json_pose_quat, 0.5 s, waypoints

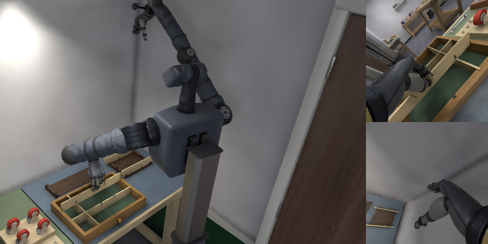R 629 -84 815, 0 0 -100, 100 0 0, 96, tips 15 -12 123, 21 106 124, 4 106 125, -13 107 122, -28 104 102. L 372 284 95, -15 5 -99, 98 -11 -16, 0, tips 17 -42 124, 21 -61 127, 4 -54 124, -9 -33 67, -20 -33 62. Base. Camera -917 795 1301, 68 -55 -49, -57 -81 12
{"right": {"position": [0.629, -0.084, 0.815], "rotation": [0.000, -0.707, -0.707, 0.000], "gripper": 0.096, "thumb": [0.015, -0.012, 0.123], "index": [0.021, 0.106, 0.124], "middle": [0.004, 0.106, 0.125], "ring": [-0.013, 0.107, 0.122], "little": [-0.028, 0.104, 0.102]}, "left": {"position": [0.372, 0.284, 0.095], "rotation": [0.070, -0.744, -0.663, 0.039], "gripper": 0.000, "thumb": [0.017, -0.042, 0.124], "index": [0.021, -0.061, 0.127], "middle": [0.004, -0.054, 0.124], "ring": [-0.009, -0.033, 0.067], "little": [-0.020, -0.033, 0.062]}, "base": [0.000, 0.000, 0.000]}

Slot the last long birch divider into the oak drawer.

{"left": {"position": [0.370, 0.285, 0.080], "rotation": [0.070, -0.747, -0.660, 0.039], "thumb": [0.016, -0.059, 0.116], "index": [0.021, -0.054, 0.125], "middle": [0.005, -0.044, 0.118], "little": [-0.019, -0.033, 0.062]}}
